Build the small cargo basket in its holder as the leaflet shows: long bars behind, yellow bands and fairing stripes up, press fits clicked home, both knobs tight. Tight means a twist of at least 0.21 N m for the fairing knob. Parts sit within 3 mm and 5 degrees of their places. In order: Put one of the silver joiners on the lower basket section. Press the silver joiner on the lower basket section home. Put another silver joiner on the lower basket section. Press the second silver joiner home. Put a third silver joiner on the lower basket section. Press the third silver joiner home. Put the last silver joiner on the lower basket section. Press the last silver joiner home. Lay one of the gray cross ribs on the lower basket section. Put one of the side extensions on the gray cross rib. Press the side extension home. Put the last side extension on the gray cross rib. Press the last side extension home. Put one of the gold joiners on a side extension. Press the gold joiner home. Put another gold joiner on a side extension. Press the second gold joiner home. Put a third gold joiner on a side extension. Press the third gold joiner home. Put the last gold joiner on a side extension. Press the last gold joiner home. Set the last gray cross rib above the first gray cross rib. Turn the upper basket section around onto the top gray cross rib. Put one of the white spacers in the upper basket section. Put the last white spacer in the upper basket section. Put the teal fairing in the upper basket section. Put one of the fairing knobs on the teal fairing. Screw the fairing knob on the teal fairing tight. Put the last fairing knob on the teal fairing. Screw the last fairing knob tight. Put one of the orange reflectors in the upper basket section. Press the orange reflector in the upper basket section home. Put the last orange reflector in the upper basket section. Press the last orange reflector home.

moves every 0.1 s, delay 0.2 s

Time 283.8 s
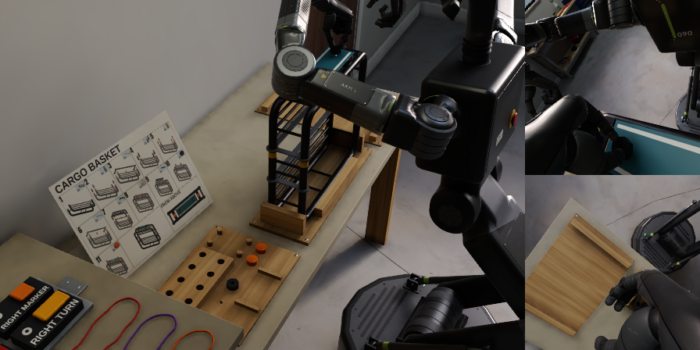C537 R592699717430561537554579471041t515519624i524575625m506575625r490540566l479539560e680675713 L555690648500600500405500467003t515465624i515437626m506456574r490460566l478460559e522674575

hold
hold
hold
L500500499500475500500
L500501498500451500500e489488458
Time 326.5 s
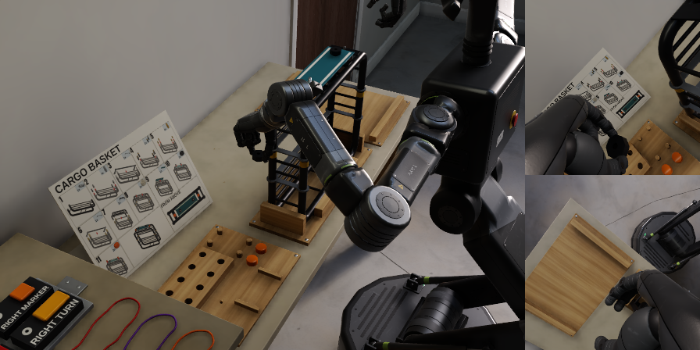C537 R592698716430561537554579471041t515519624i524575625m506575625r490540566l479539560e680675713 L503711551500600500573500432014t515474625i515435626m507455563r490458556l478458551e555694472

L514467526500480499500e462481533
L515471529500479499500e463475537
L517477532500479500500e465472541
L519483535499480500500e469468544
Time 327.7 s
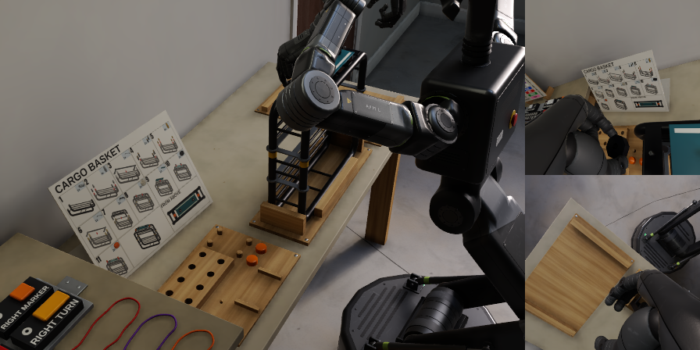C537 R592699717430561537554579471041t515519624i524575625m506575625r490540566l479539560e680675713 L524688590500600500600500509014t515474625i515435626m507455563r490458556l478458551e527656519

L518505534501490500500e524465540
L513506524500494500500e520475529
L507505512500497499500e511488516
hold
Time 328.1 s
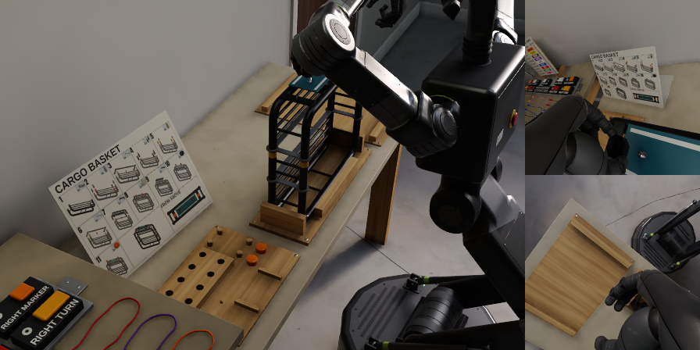C537 R592699717430561537554579471041t515519624i524575625m506575625r490540566l479539560e680675713 L534689608499600500595501531014t515474625i515435626m507455563r490458556l478458551e537636542

hold
Lt502487497r499499499
hold
L500501500501500501500
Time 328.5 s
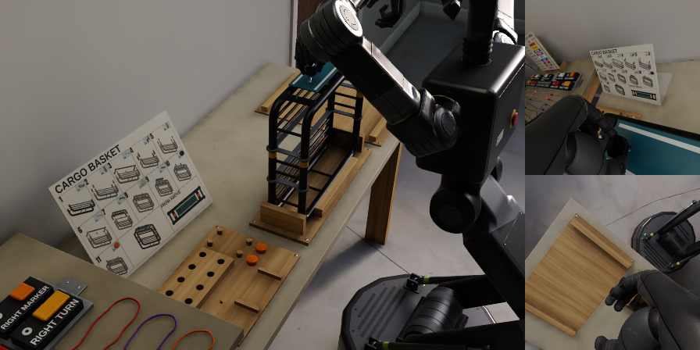C537 R592699717430561537554579471041t515519624i524575625m506575625r490540566l479539560e680675713 L535690610500600500595500533014t515474625i515435626m507455563r490458556l478458551e538635543

L499505500e503498499
L498508499501500501500e504496499
L499508498e505495499
L500506498e504496500
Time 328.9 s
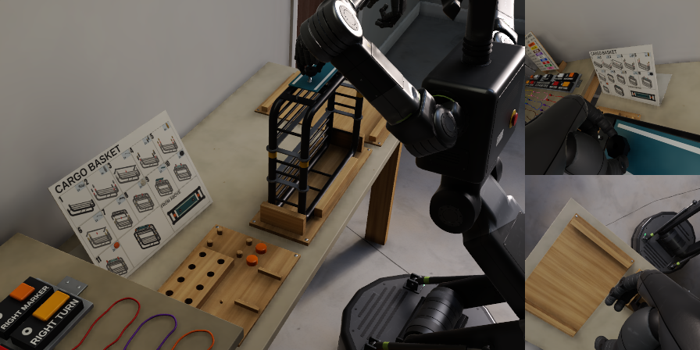C537 R592699717430561537554579471041t515519624i524575625m506575625r490540566l479539560e680675713 L535691611500600500595500532014t516474625i515435626m507455563r489457556l478458551e538635543

hold
hold
hold
L500500500500525500500
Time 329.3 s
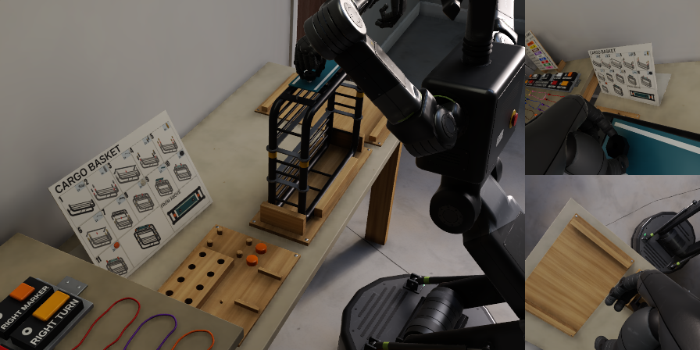C537 R592699717430561537554579471041t515519624i524575625m506575625r490540566l479539560e680675713 L535694610499600501595501533014t516474625i515434626m507455563r489457556l478458551e540634543

L500500500500550500500e483521457
L500500499501565500500
L500501499501566500500e479542443
L501501500500564500500
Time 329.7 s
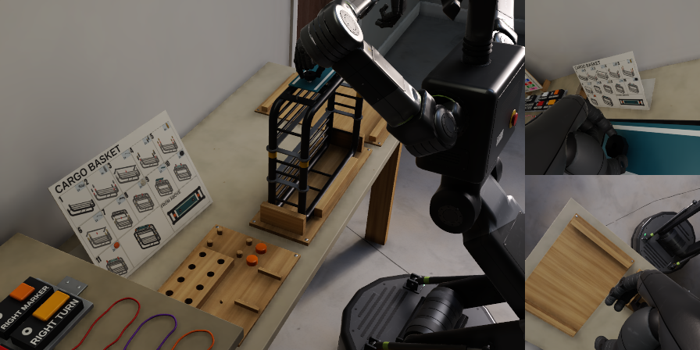C537 R592699717430561537554579471041t515519624i524575625m506575625r490540566l479539560e680675713 L535694611499600500600501502014t515473624i515434626m507455563r489457556l478458551e537637535

L501500500500561500500
L502500500500559500500
L502500500501558499500e484547483
L502500499500558499500e479550501
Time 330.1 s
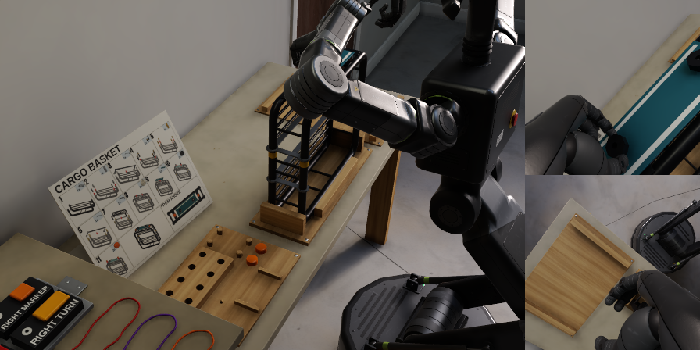C537 R592699717430561537554579471041t515519624i524575625m506575625r490540566l479539560e680675713 L535694611500600501558500419014t516473624i515434626m507455563r489457556l478458551e528658513

L502501499500559499500e476551516
L502501499500561500500
L502500498500563500500
L502500498500565500500
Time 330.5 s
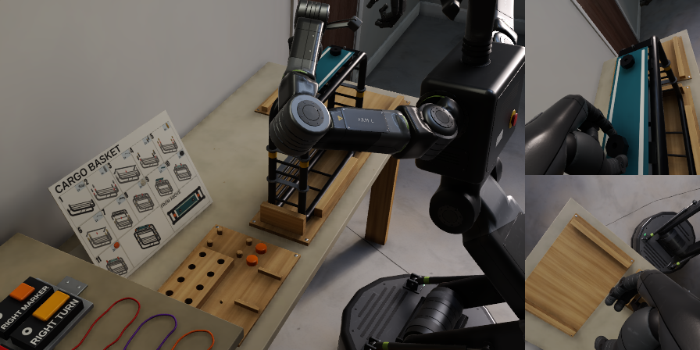C537 R592699717430561537554579471041t515519624i524575625m506575625r490540566l479539560e680675713 L535694611501600500493500400014t515473624i515434626m507455563r489457556l478458551e521673515

L502501498499566500500t500489497i502514496e488505551
L502500498499558500500
L502500498499535500500
L501500498499513500500
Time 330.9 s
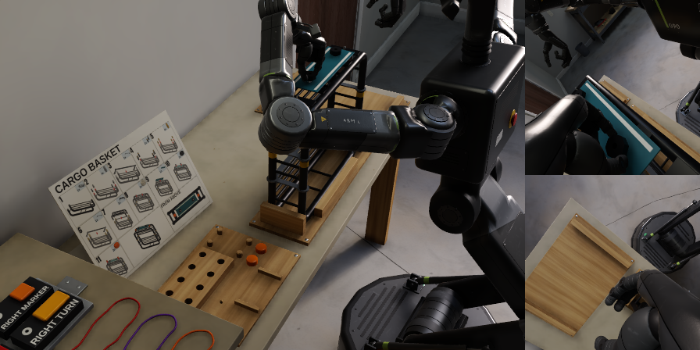C537 R592699717430561537554579471041t515519624i524575625m506575625r490540566l479539560e680675713 L535694611501600500414501449014t515474624i515434626m507455563r489457556l478458551e515680535

hold
hold
L501500498500500500500t502489498i502510498
Lt501495499i501504499
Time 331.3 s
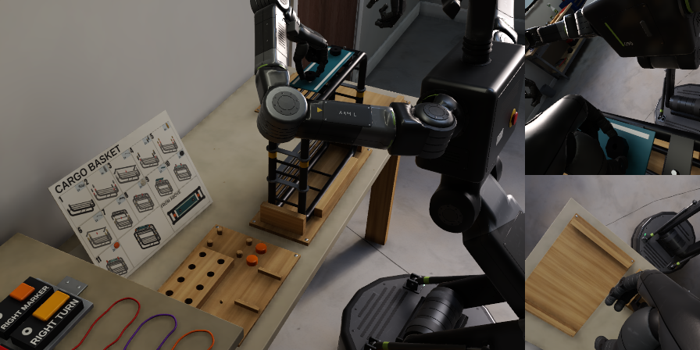C537 R592699717430561537554579471041t515519624i524575625m506575625r490540566l479539560e680675713 L535694610501600500405501468014t515475624i515435625m507455563r489457556l478458551e515680538

Lt500501500i500499500
Lt500501500
Lt500502500i500498500
Lt500502500i500498500
Lt500504500i500495500m500500501r500500501
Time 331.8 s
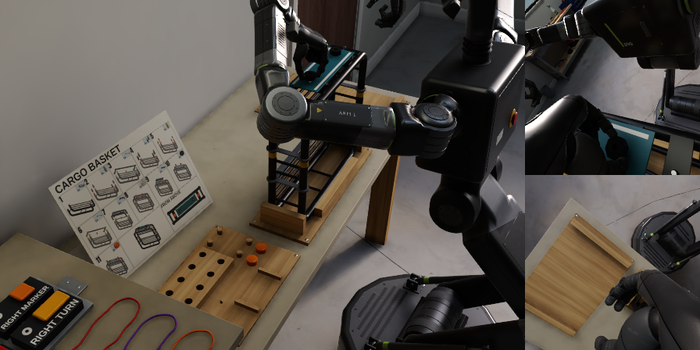C537 R592699717430561537554579471041t515519624i524575625m506575625r490540566l479539560e680675713 L535694610501600500405501468017t514477625i515434626m507455563r489457556l478458551e515680538

Li500495500m500501505r500501502l500501501
Lt501501500m500501506r500502506l501502505
Lt501499500m499500506r500501504l500501504
Lm499500506r501503504l500501503
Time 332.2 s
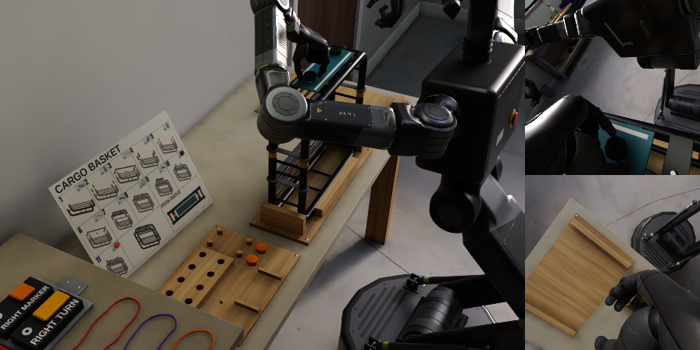C537 R592699717430561537554579471041t515519624i524575625m506575625r490540566l479539560e680675713 L535694610501600500405501468023t514480625i515429626m507456566r490458557l478459552e515680538

L500495498t500499500m500500505r501502504l501502503
L499490498500500501500m500501503l501501503
L499486499m500500502r500500502e502489501
L500486499501500501500r499499501l500500501e502489500
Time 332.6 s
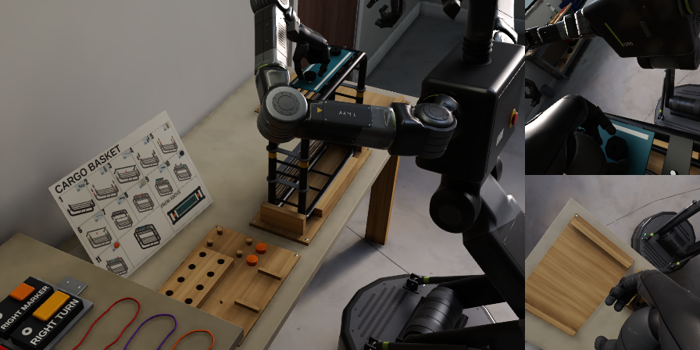C537 R592699717430561537554579471041t515519624i524575625m506575625r490540566l479539560e680675713 L535693610501600500405501468022t515479625i515427626m506457573r491461564l479462557e515679538

L500490499r499499501l500500501e501494501
Lr500499501l500500501
hold
Lr500500501
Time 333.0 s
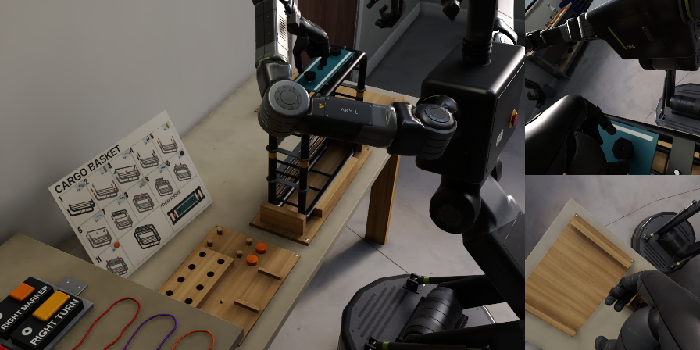C537 R592699717430561537554579471041t515519624i524575625m506575625r490540566l479539560e680676713 L535689610500600500405500468022t515479625i515427626m506457574r490460565l478461559e515677539

hold
L501500499500490500500t500495500i500505500
L501500499500467500500t500489500i500511500
L501500498500447500500t500488500i501513500e508495454
L501499497500437500500t500498499i500503499
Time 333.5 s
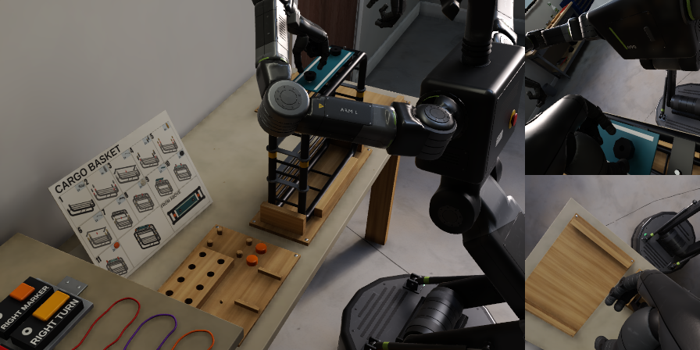C537 R592699717430561537554579471041t515519624i524575625m506575625r490540566l479539560e680676713 L535689611500600500407500464020t515478625i515428626m506457574r490460566l478461559e515677538

L501498497501435500500t501493498i501507498m500500499r500499498l501499499
L501499499501437500500t500497500i500503500m500500501r500499500l501500500e516483465
L501499500501439501500t500498501i500502501l500500501
L501499500501440501500t500499501i500500501m500500501r500500501
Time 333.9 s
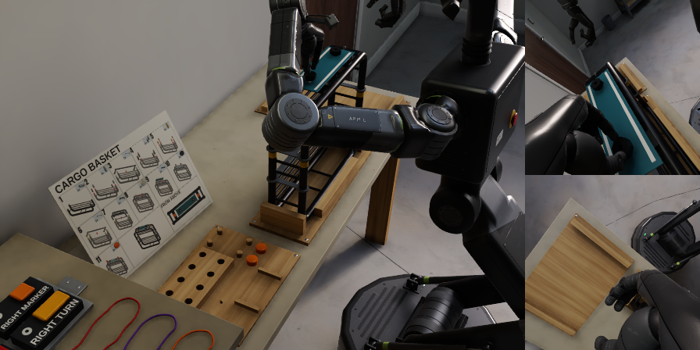C537 R592699717430561537554579471041t515519624i524575625m506575625r490540566l479539560e680675713 L535689610500600499470499405004t516467623i516440625m506456574r490460565l479461559e521672517

L501499500501440500500t500497499i501504499m500500499l500499500
L501499500501439500500t500499500i500501500l501500500e509464517
L500499500500438500500
L500498500500436501500e513454541
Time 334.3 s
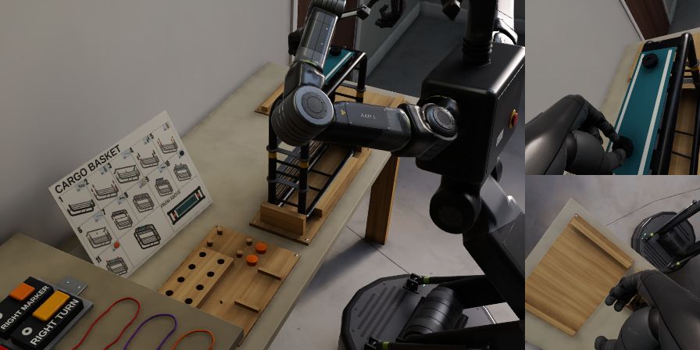C537 R592699717430561537554579471041t515519624i524575625m506575625r490540566l479539560e680675713 L535689610501600500548500412000t516464624i516443625m506457574r490459566l479461559e525661517

L500499500500435501500m500500501e519452548
L500499500499433501500e532444550
L500499499499435500500e537448550
L501503499499454500500
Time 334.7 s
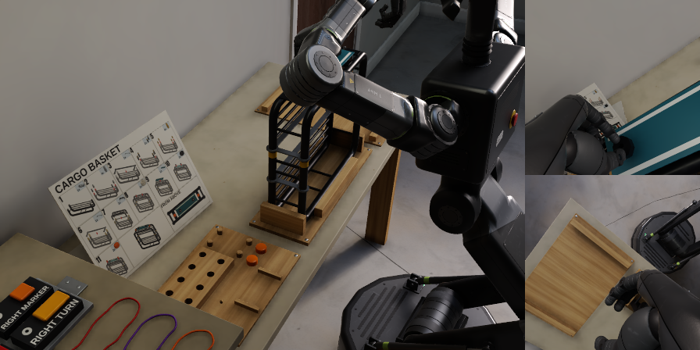C537 R592699717430561537554579471041t515519624i524575625m506575625r490540566l479539560e680676713 L535689610501600501595500469001t515465624i516442626m506457574r490459566l479461560e529648529

L501508498
L499509498500514500500
L498506497500544499500e485519465
L500506498499562499500e477534450
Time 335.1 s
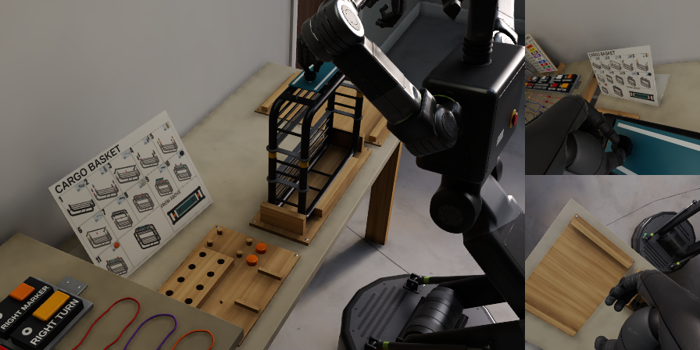C537 R593699717430561537554579471041t515519624i524575625m506575625r490540566l479539560e680675713 L536691611500600500595500532001t515465625i516443625m506457575r490459566l479461560e538635542

L500506499499567499500i500497501
L500506500499565500500
L500506500499563500500i500497501
L501506500499561500500
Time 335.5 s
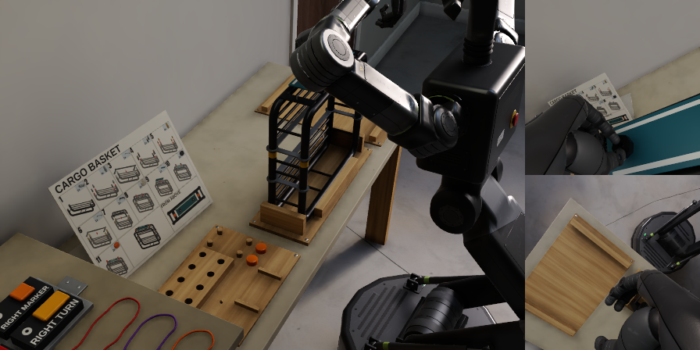C537 R592699716430561537554579471041t515519624i524575625m506575625r490540566l479539560e680675713 L535691610500600501593500464001t515465625i516443625m506457575r490459566l479461560e531646526

L501506500499561499500e485547481
L501506500499559499500i499496501e480551498
L501506500499561499500e478550513
L501506500499564499500i499495501e480540524
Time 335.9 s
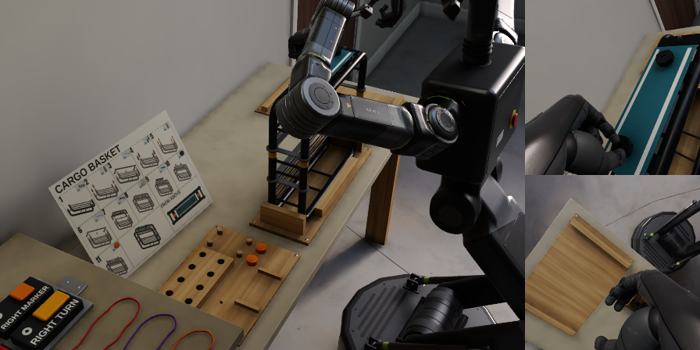C537 R592698717430561537554579471041t515519624i524575625m506575625r490540566l479539560e680675713 L535691610499600500527500404000t515465625i516443625m506457575r490459566l479461560e523668514

L501506500499566499500e483528534
L501506499499567499500i499494501e485519542
Re500499500 L502506499500567500500e487512551
L502503499500561500500i499493502e492506549
